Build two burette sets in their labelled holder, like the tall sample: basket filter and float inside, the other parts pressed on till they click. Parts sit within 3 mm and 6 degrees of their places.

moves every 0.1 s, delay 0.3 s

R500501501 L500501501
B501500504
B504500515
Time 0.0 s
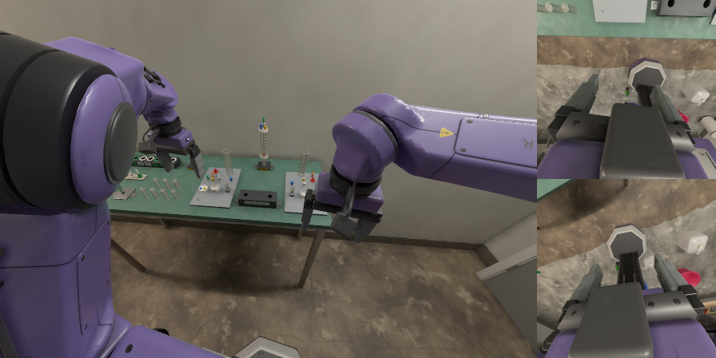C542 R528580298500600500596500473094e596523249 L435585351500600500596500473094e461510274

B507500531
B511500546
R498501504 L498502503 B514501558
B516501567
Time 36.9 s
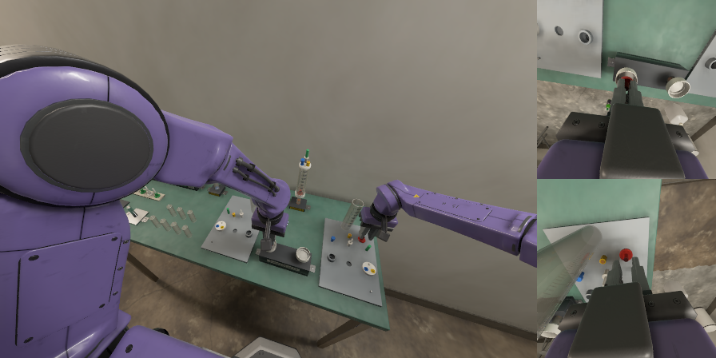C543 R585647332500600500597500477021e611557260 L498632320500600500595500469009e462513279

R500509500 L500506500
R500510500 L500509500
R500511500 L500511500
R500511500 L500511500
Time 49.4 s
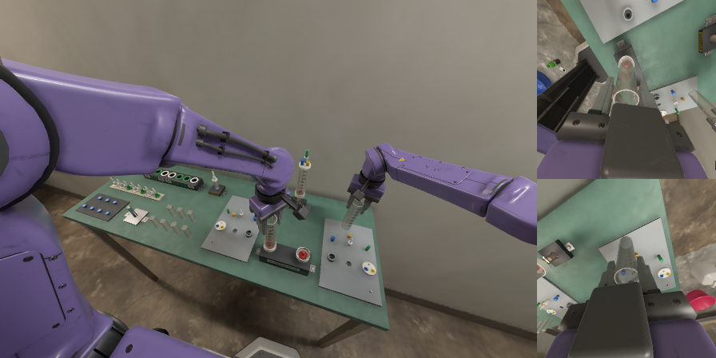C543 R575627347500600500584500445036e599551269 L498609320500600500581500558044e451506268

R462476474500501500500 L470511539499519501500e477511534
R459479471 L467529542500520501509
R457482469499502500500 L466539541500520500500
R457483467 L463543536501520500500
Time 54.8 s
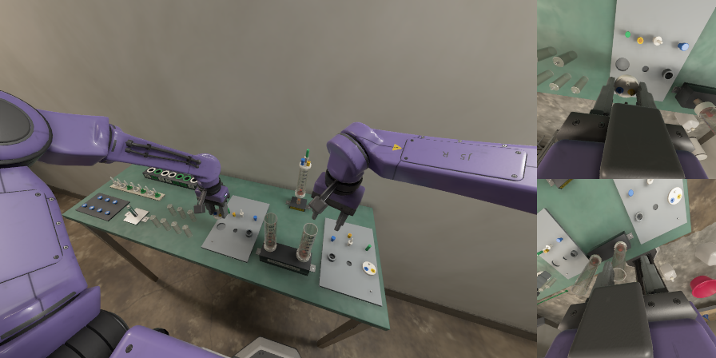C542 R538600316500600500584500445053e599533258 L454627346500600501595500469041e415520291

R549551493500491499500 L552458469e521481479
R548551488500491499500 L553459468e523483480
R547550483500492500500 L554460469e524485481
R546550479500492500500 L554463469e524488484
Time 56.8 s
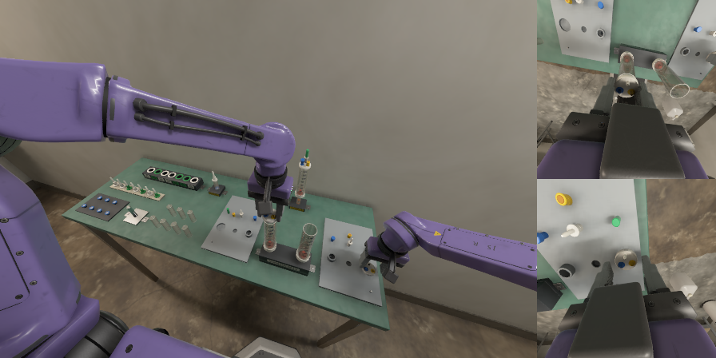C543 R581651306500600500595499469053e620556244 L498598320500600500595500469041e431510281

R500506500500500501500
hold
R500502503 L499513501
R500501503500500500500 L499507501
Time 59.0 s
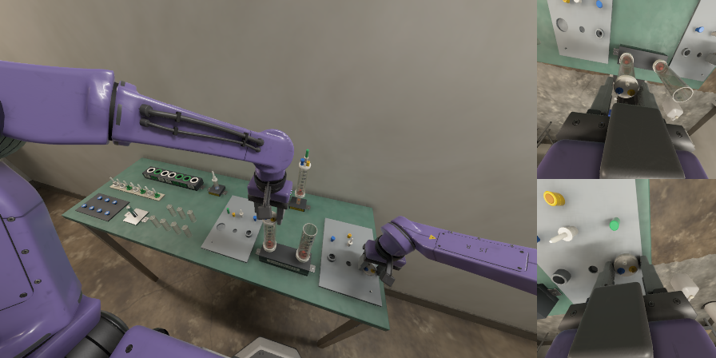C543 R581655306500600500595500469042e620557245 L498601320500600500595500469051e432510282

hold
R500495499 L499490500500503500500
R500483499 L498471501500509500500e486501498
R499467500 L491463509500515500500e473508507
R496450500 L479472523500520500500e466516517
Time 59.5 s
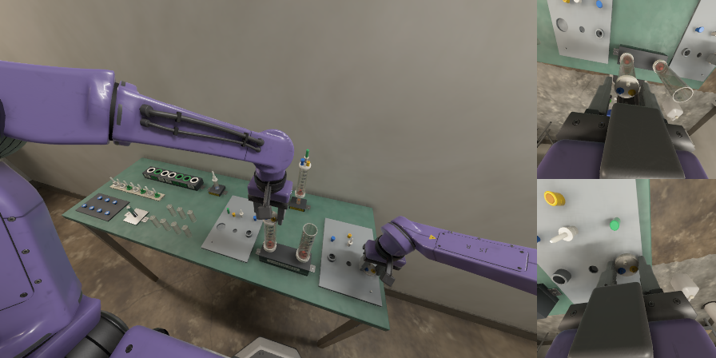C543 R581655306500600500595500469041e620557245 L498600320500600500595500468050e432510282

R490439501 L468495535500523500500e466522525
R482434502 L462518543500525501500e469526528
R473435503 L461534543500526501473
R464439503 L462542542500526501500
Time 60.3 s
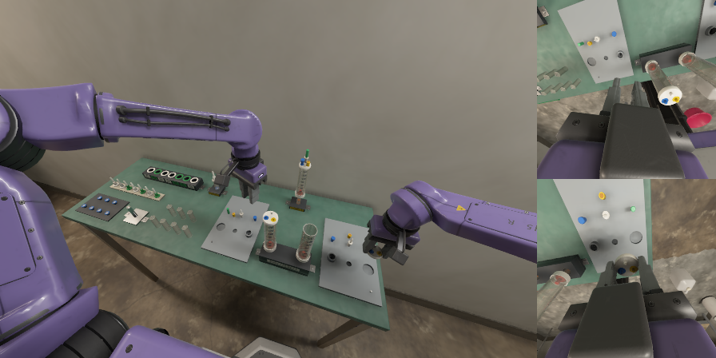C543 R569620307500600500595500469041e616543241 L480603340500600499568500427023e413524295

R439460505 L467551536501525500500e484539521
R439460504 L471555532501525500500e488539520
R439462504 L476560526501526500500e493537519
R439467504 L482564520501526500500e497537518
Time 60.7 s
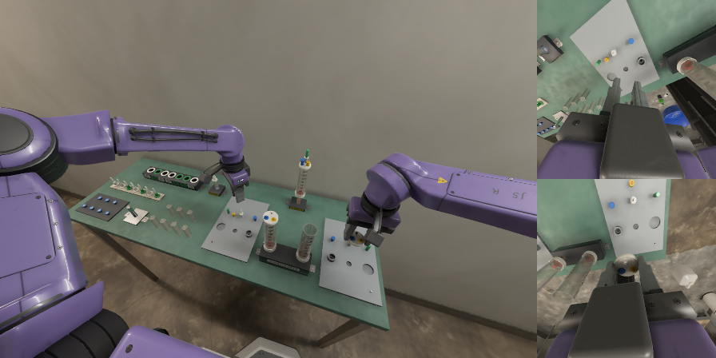C543 R550605309501600500595499469041e607534249 L469617353500600499544499410023e407536303

R447481504 L488563513501524500500e501535517
R460499503 L494558508501521500500e503532515
R477510502 L497545504501515500500
R490510500
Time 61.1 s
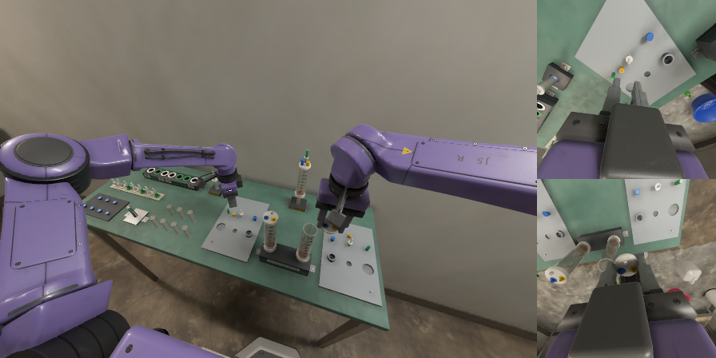C543 R530594311500600500595500469041e594528257 L462638361500600499517499401023e406548309

L502511500
R500502499
hold
hold
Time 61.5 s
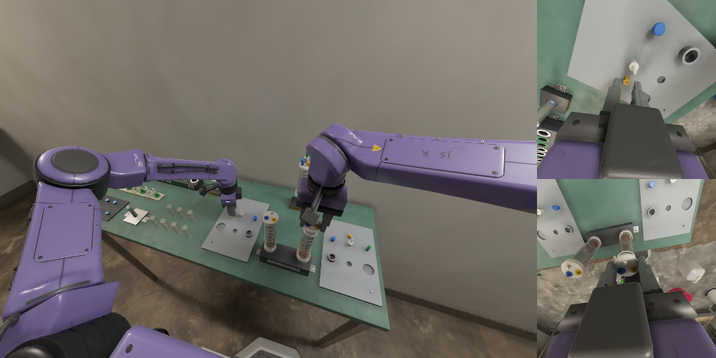C543 R524596311500600500595500469041e590528260 L461649362500600500504500400023e407554311

R500505501 L500504500
R500509501 L501507500
R501512500 L501510500
R500513500 L501510500
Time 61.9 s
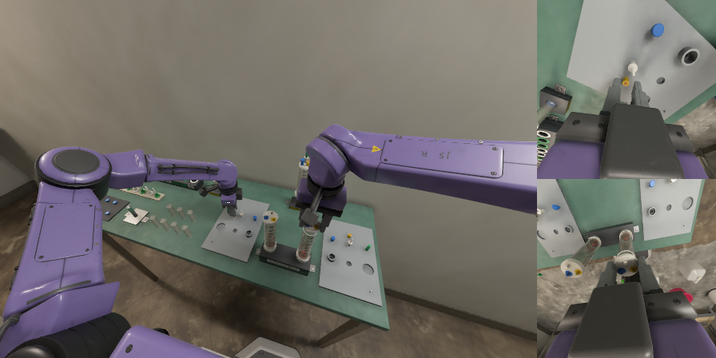C543 R524596311500600500595500469041e590529261 L461649362500600500504500400023e407554312

R500516500 L500511500
R500518500 L500510500
R500515500
R501515499 L500504501
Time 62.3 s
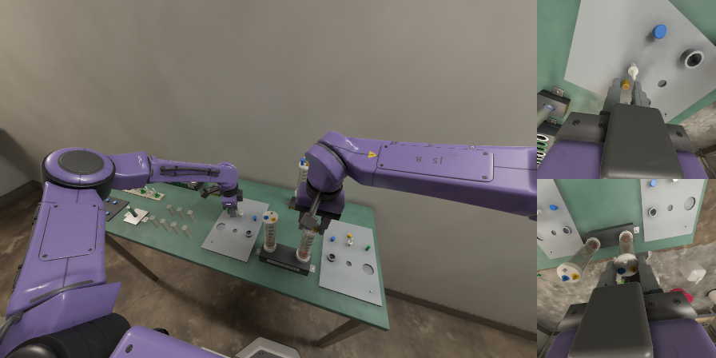C543 R524600311500600500595500469041e590530262 L461652362500600500503500400023e408555313

hold
R502513501
R502507502
R501502501
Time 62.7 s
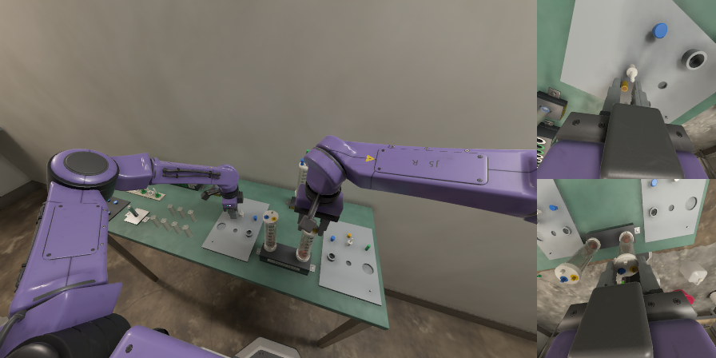C542 R524601312500600501595500469041e591530263 L462654362500600500504500400023e409556314

R501500501
hold
hold
hold
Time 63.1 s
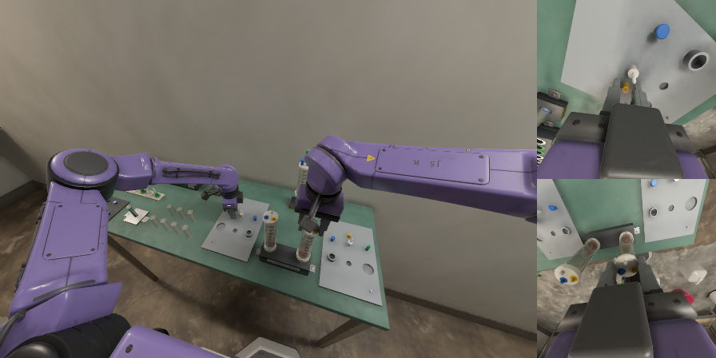C543 R524601311500600500595500469041e590530262 L461654362500600500504500400023e408556313

hold
hold
R500501500500500500510 L500501500500500500477
R500501500500500500508
hold
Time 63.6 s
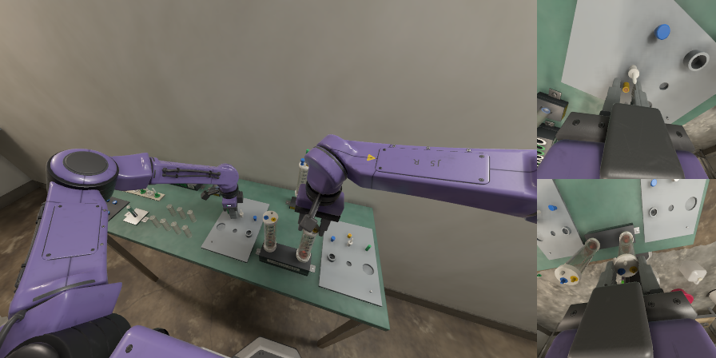C543 R524601311500600500595500469041e590530262 L461654362500600500504500400023e408556313

hold
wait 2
R501492500 L500497500
R502477502 L500489500
R509473511500501500500 L501475499
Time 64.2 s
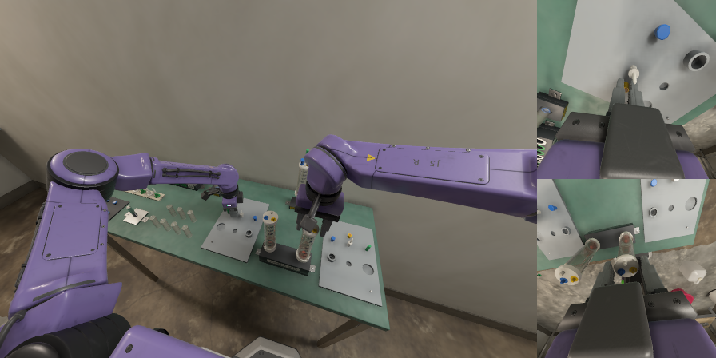C543 R524601311500600500595500469049e590530262 L461654362500600500504500400011e408556313

R519484523 L502459497
R529503534500502500500e501504503 L505446493e491478487
R535519540500502500500 L509440490e492475485
R537528540500502500474 L515439484e495474485
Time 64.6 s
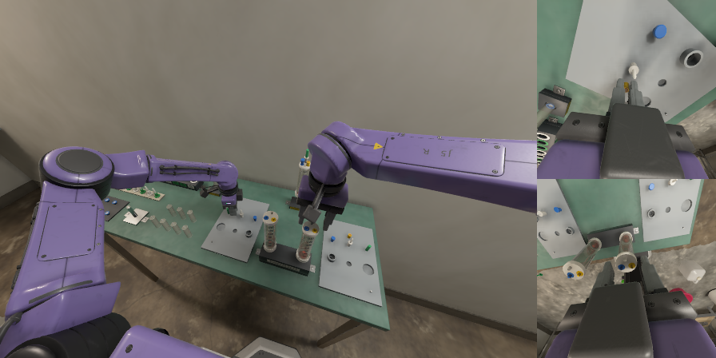C543 R527594314500600500595500468049e590529261 L462647362500600501504501400011e407553311

R539532536 L521442478e500472486
R541534531501502499500 L527446471e504472487
R544534525 L531452465
R547535519501502499500 L535456461
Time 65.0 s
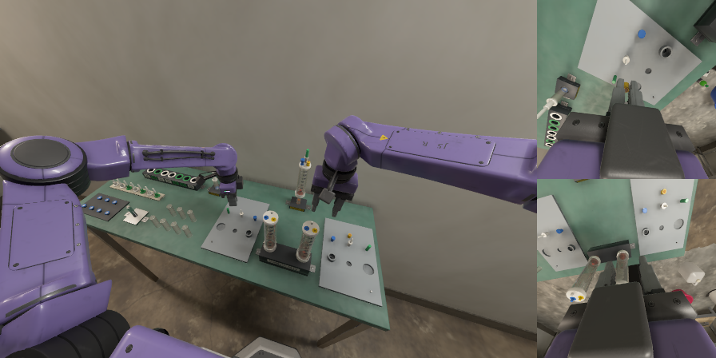C543 R538601327499600499594500466023e592533263 L465627357500600501504501400011e404544306

R550535513500502500500 L537459459
R550536508 L537461459
R548538505500502500500 L538461458
R543543503 L538462458e519476488
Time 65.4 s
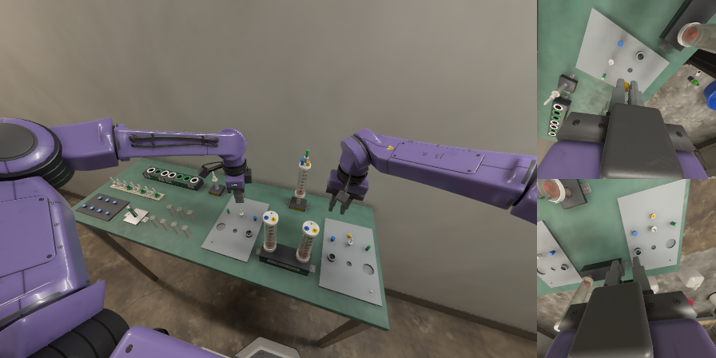C543 R554612334500600500593500464023e597539265 L476611345500600501504501400011e407534302

R536548502 L538462458
R528553501501502500500 L537466458
R521557500 L537471459
R514555500 L532484464
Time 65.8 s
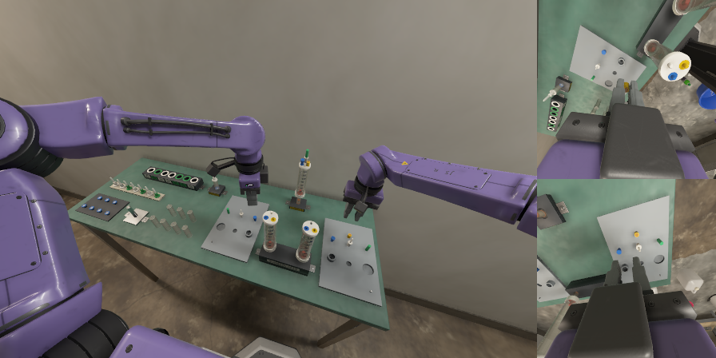C542 R568626336500600500593500463023e603546264 L488598332500600501504501400011e413526297

R507548500500501500500 L524500474
R503535500 L514510484
R500520500
R499509501 L501506498
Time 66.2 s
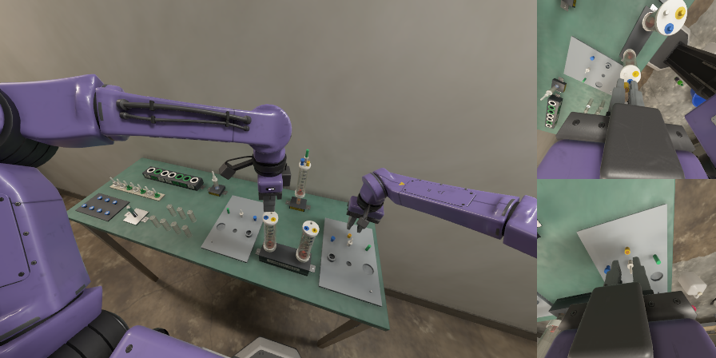C542 R574644336500600500592500461023e605555266 L499591320500600501504501400011e421519293

hold
hold
hold
hold
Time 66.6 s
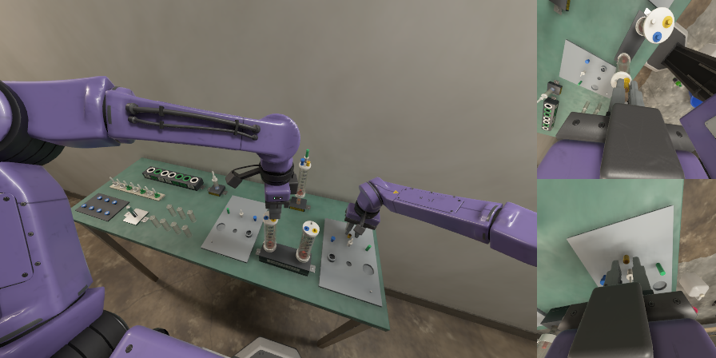C543 R574649336500600500592500461023e605557266 L500593317500600500503500400011e422519293

hold
hold
L500501501
hold
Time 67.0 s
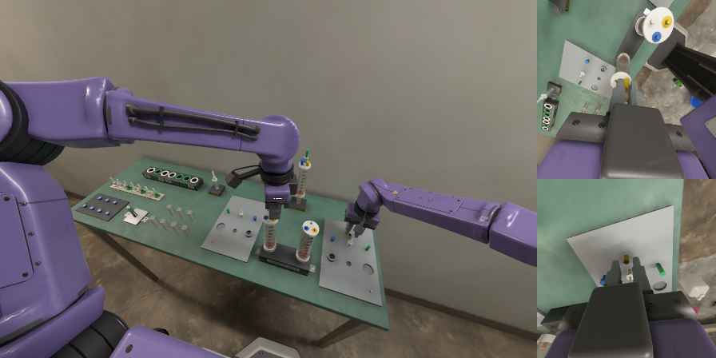C543 R574649336500600500592500461023e605557267 L500593318500600500503500400011e422519294

hold
hold
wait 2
R500504499 L500502499
R500507500 L500504499
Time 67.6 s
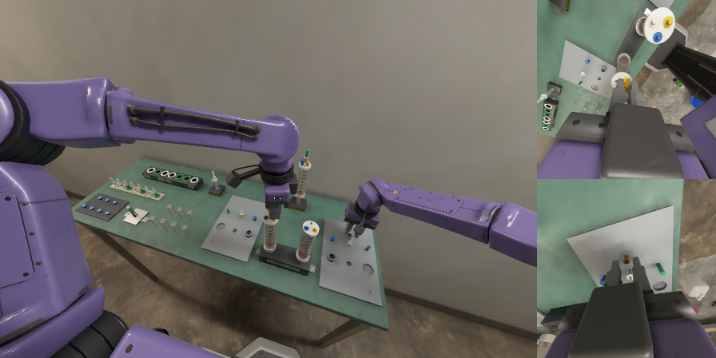C543 R574649336500600500592500461023e605557267 L500593318500600500504500400011e422519294

R500510500 L500508499
R500510500 L500511500e500505506
R500510500 L500517500
R500510500 L500520500
L499520500
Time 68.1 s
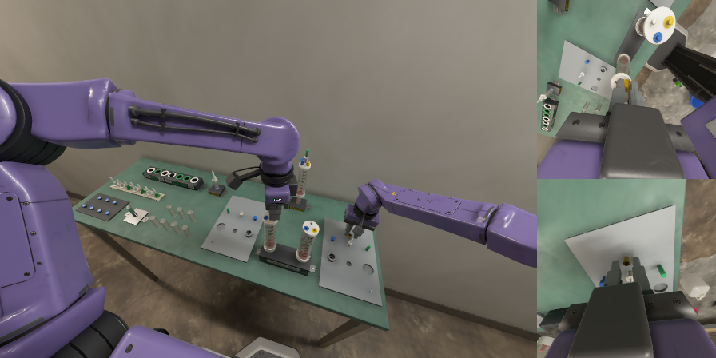C543 R574651336500600500592500461023e605559267 L500595318500600500504500400011e422520294

R500505501
hold
L498514503
L498510503
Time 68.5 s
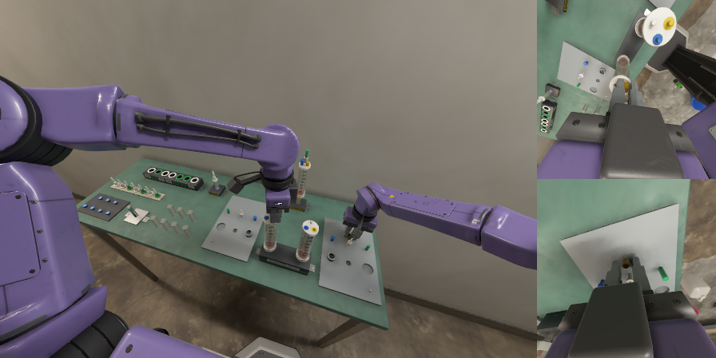C542 R574654336500600500592500461023e604560269 L501597318501600501504501400011e423521297

L498505503
L498504503
L498504502
hold
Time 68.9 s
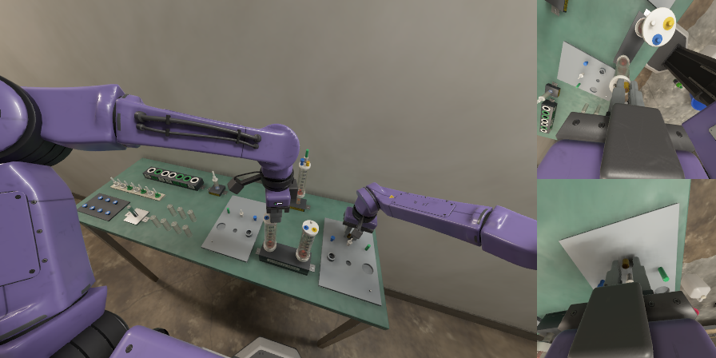C542 R574654336500600500592500461023e605560268 L501597318501600501504501400011e423521296

hold
hold
R500501501500500500477 L499504501499500500510
L499504501499500500508
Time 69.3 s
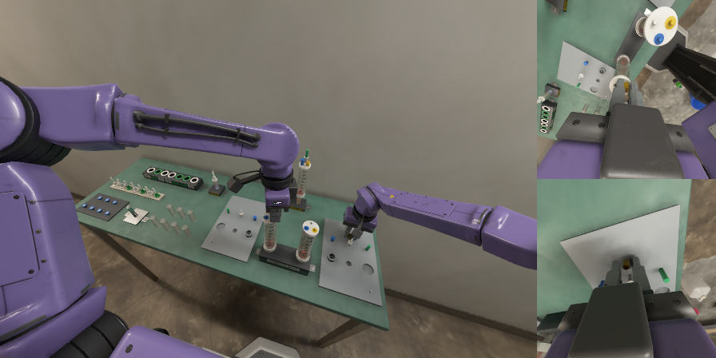C542 R574654336500600500592500461023e605560268 L501597318501600500503500400011e422520296

hold
hold
hold
L500502500
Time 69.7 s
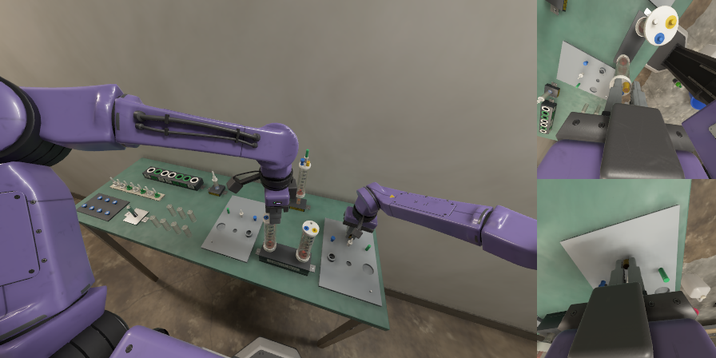C542 R574654336500600500592500461011e605560268 L501597318501600500503500400019e422521296

R500500500 L500499501
R500494500 L497487505
R500485500 L494475512500500500500
R496468498 L487477526
R491452495500499499500 L480490539e490510507
R483442490 L475506549e489517515
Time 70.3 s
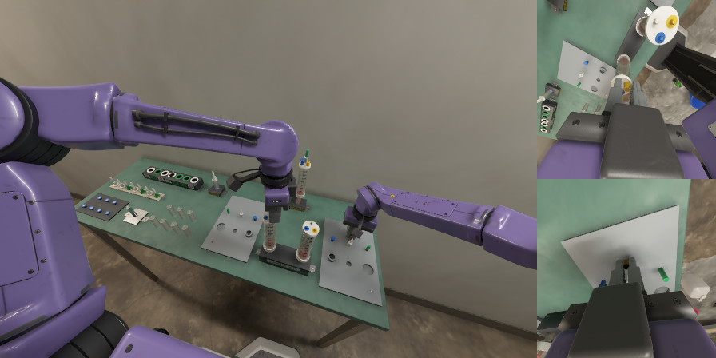C543 R574652335500600500592500461011e605559267 L500594319500600500504500400019e421520294

R475440486500498500500 L472517554500500500507e490521518
R466443481499498500500 L473525553e492522519
R461446477499498500500 L475532549
R457449474499498500500 L479541541
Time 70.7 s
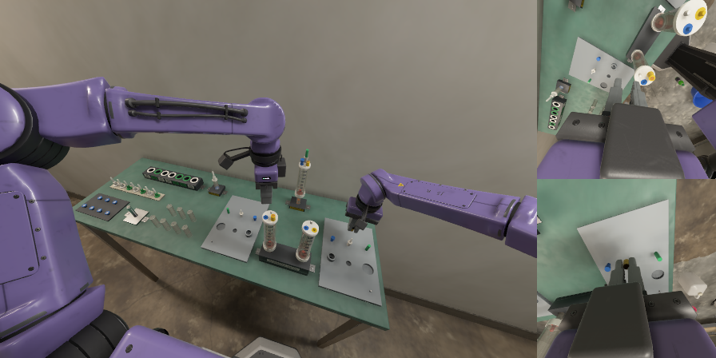C543 R570634333500600501592500462011e605550263 L493592334501600499503499400026e418524298

R455451473499498500500 L482549535
R453452473499498500500 L486556527
R453452473499498500500 L490560521e501527519
R453452473500498500500 L493562515e502528518
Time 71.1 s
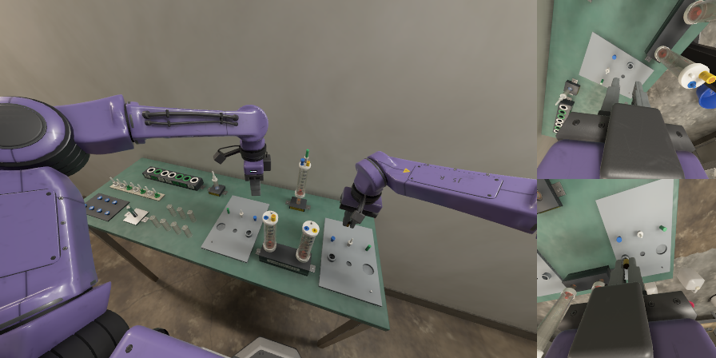C543 R556617326500600501593500464011e603540259 L486604349500600499503499400026e417532304

R453453473500498501500 L495563511e504528518
R453457473500498501500 L497564507e506527516
R454463474499498500500 L498563504e508526515
R463481478499498500500 L499558502e508525513
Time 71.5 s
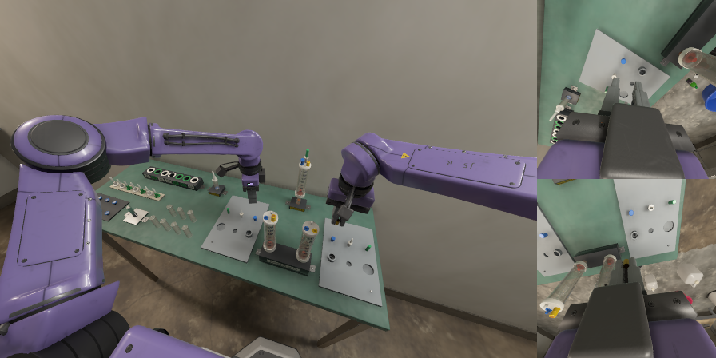C543 R541600317501600501594500466011e598532257 L483624355500600499504499400026e418541310

R473499484 L500548501e508522511
R486508491 L501532500e505515507
L501517500
R499503499
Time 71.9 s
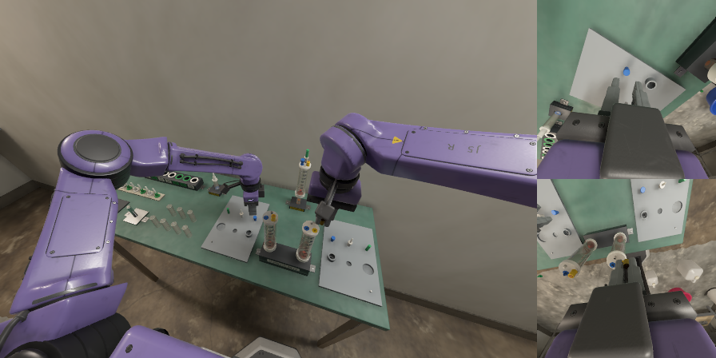C543 R528592310501600500595499468011e592527257 L482643356500600499503499400026e421549315

hold
hold
hold
R500503500 L500505500
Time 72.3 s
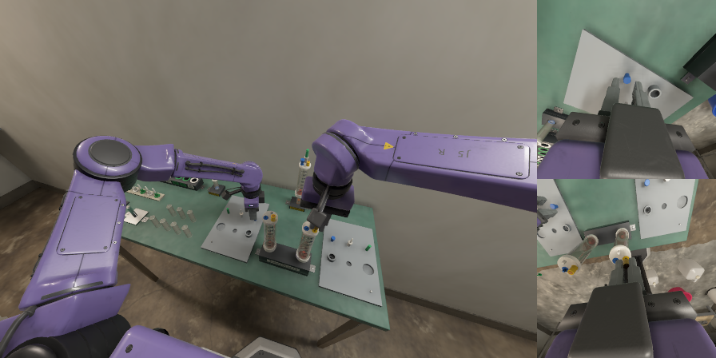C543 R526593309500600500595500468011e591527258 L482647356500600500503500400026e421551316

R500505500 L501508500
R500509500 L501511500
R500512500 L500512500
R500517500500499500500 L500512500
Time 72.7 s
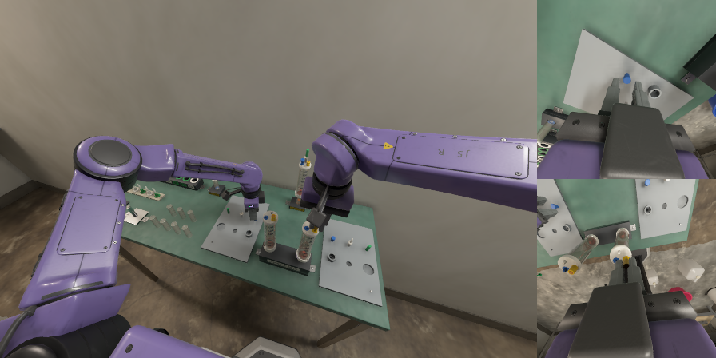C543 R526593309500600500595500468011e592527258 L482648356501600500504500400026e421551316

R500522500 L500511500
R501522500
hold
L501503502
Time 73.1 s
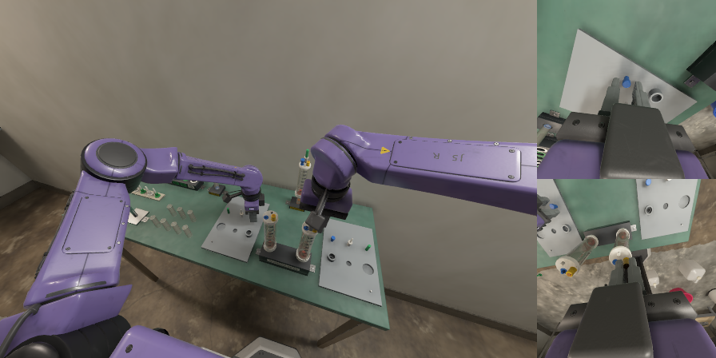C542 R526596309500600501595500469011e592528260 L482652357501600500504500400026e423553318

R501515502
R501510502
R501505502
R502504502
hold
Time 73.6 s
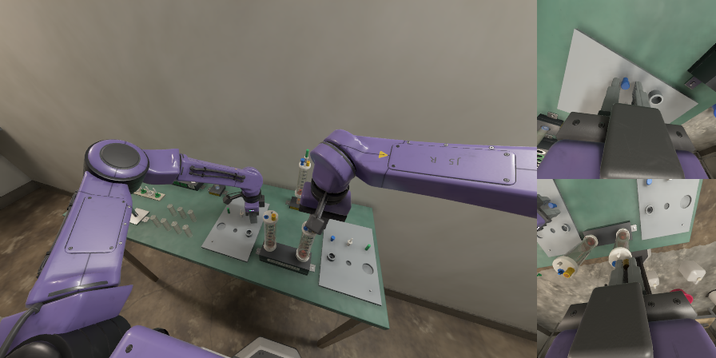C542 R526597309500600501595500469011e592529260 L482653357501600500504500400026e423554318

L500501501
hold
hold
hold
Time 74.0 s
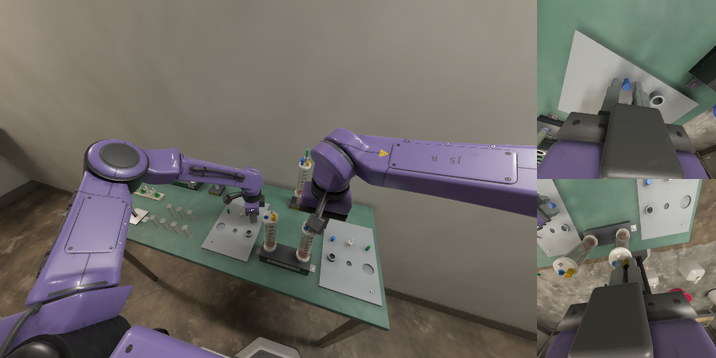C543 R526597309500600500595500469011e592528259 L482653356501600500504500400026e423554317

R500504501500500500510 L500501500500500501474
R500504500500500500508 L500501500
hold
R501503500
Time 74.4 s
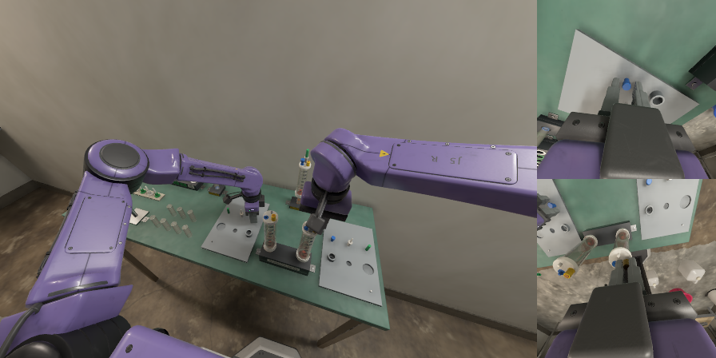C542 R526597309500600500595500469012e592529259 L482653356501600500504500400026e423554317

hold
R501501501
R504494503500503499500 L500495501
R510483508500509499500 L500484500
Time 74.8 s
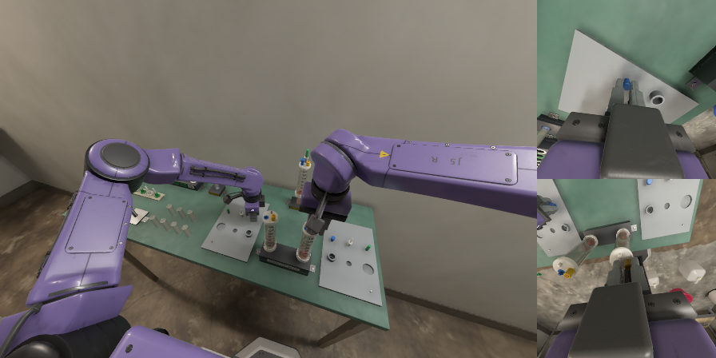C542 R526597309500600500595501469019e592529259 L482653356500600500503500400013e423553317

R519483515500515500500 L499468496e489484492
R530497523500520500500 L498453489e483477487
R537517528500523500500 L495443479
R541531532500524500500e510513505 L493440470
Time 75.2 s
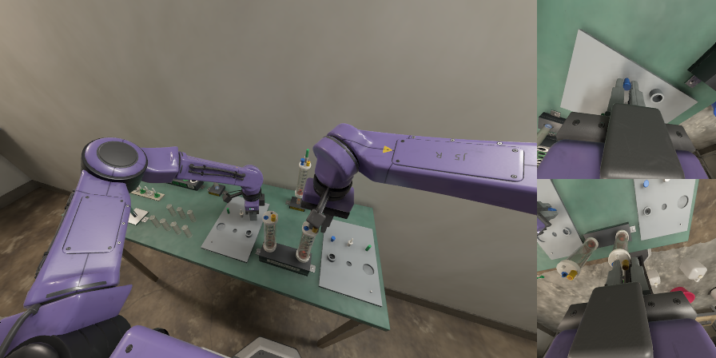C543 R528593311500600500592500462019e592527257 L482648356500600500503500400013e422551316

R540538531500524500507 L491441463
R538541530500524500500 L492442458
R533546526500524499500 L496442457
R529551522501525499500 L503442457e485473471
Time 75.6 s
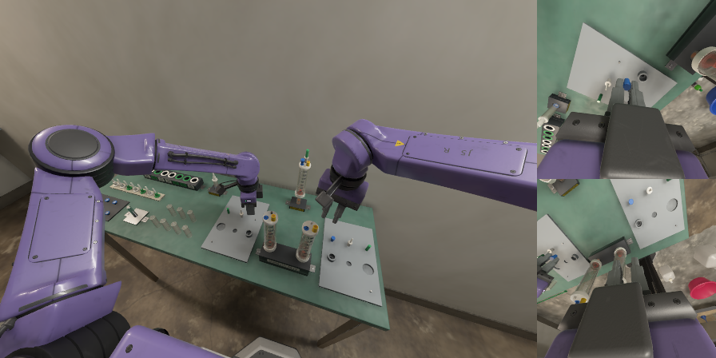C543 R539599319500600500581500441021e595530258 L480631349500600501504501400013e416543311

R524556518501525500500 L512442459e494474475
R519560514501525500500 L520443462
R514562511501524500500 L528445465
R510563508501524500500 L533449467
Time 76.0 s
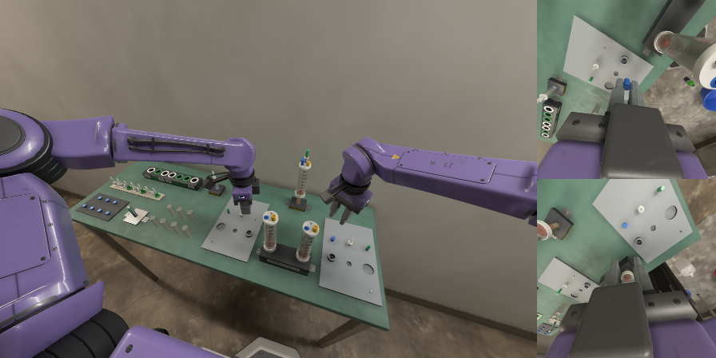C542 R550614328500600499561499421026e598537262 L480612336500600501504501400013e408533301

R506560505501523500500 L532463471
R503555503500520500500 L526485478
R500543501500515500500 L517502486
R499526501
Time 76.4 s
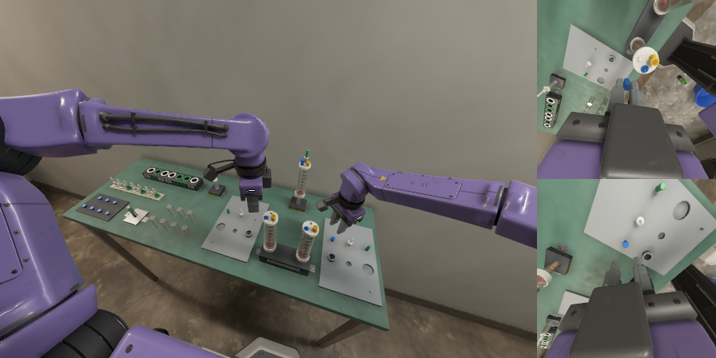C543 R556636332500600500534500406026e599548268 L489592323499600501503501400013e413521292

R499512500501504500500
L500502499
hold
hold
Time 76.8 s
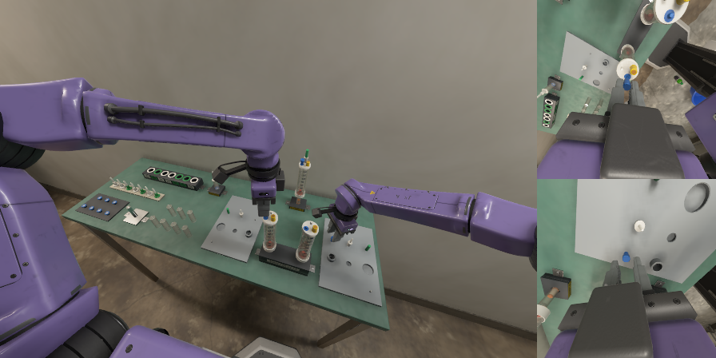C543 R556647332500600500521500402026e598554271 L494592319499600500503500400013e416520292

hold
hold
R500504500 L500503500
R500508500 L500505500
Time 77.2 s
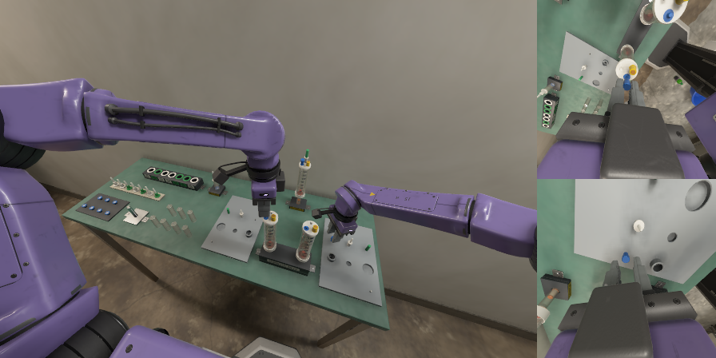C543 R556648332500600500520500402026e599554271 L494593319500600500503500400013e416520292

R500511500 L500508500
R500512500 L500511500e498506506
R500512500 L500516500e498507507
R500511500 L500520500e499507508
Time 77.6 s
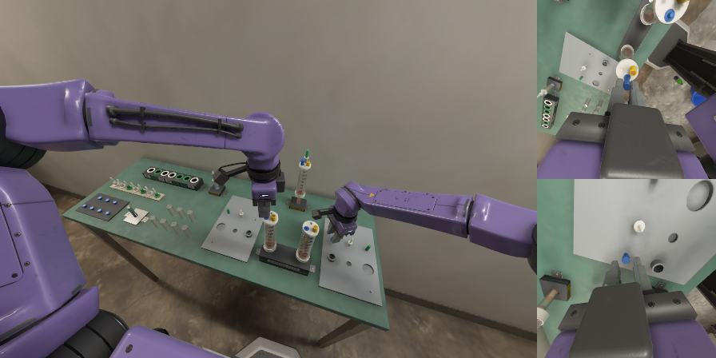C542 R556649332500600500520500402026e599555271 L494594319500600500503500400013e417520293

R500508500 L500516500e500504505
Le501503504
R500503502 L499515501
L499513502499501501500
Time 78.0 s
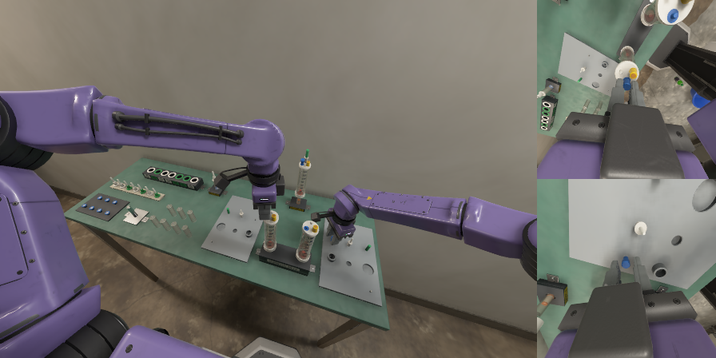C542 R556653332500600500521500402026e598557273 L494596320501600501504501400013e416522295

L499508502
L498503501
L499501501
hold
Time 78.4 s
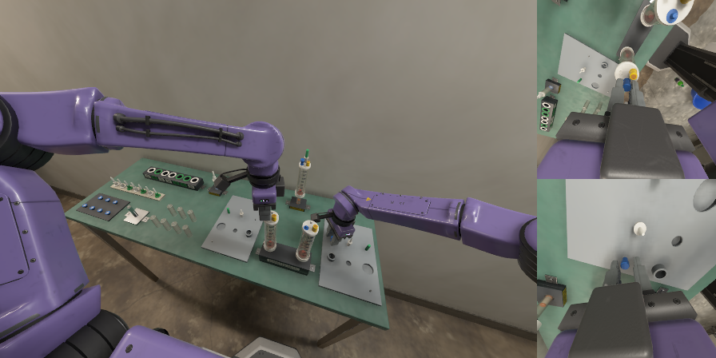C542 R556653332500600500520500402026e598557273 L494597320501600501503501400013e416522295

hold
hold
hold
R500501500500500500474 L499502500500500500510
